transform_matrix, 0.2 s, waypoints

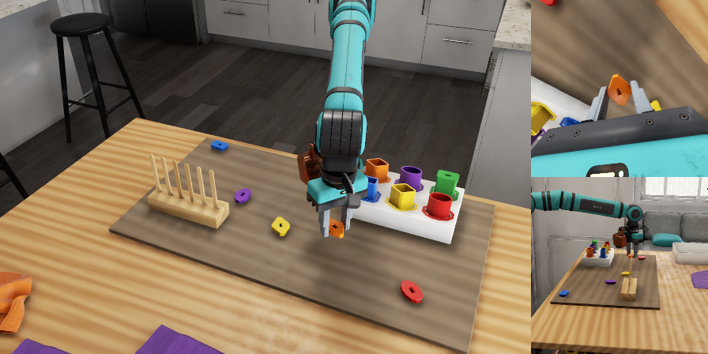R 605 297 956, 0 -1 -100, 89 -46 0, 39. Camera 1287 686 1652, -62 -52 -59, -62 78 -4
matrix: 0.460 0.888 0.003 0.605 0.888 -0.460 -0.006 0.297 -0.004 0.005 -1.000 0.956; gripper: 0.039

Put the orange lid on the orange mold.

matrix: 0.274 0.962 0.003 0.537 0.962 -0.274 -0.006 0.288 -0.005 0.004 -1.000 0.990; gripper: 0.029
